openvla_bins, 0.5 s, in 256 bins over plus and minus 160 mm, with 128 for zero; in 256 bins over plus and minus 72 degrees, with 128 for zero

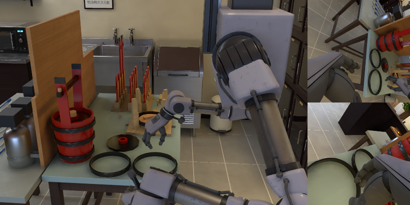R 7 183 1448, 2 84 54, -94 19 -27, 31, tips 15 24 124, 22 70 126, 5 69 125, -11 40 66, -27 38 59. L -25 241 979, 38 -26 89, 71 -54 -46, 96, tips 15 12 123, 26 -105 124, 5 -106 125, -16 -106 122, -40 -102 103. Base. Camera 795, 0 -93 -37

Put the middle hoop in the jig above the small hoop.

98 131 115 125 109 120 82 128 128 128 128 128 128 128 128 128 128 128 128 128 128 128 128 128 128 128 128 128 255 128 128 128 128 128 128 128 128 128 128 128 128 128 128 128 128 128 128
